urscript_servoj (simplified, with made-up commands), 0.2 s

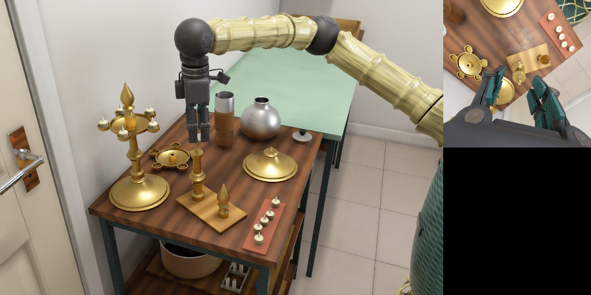R joints 112 24 89 88 110 99 -143, 753 9 225, -1 -1 -100, -46 89 0, 54. Torso joints 397. Camera 412 822 727, 27 -80 -53, -95 -33 0
servoj([1.9609, 0.4238, 1.5547, 1.5303, 1.9258, 1.7347, -2.4884])
rq_move(133)
set_torso([0.397])

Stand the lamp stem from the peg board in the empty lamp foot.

servoj([1.9321, 0.4207, 1.5378, 1.5524, 1.9031, 1.6968, -2.4735])
rq_move(134)
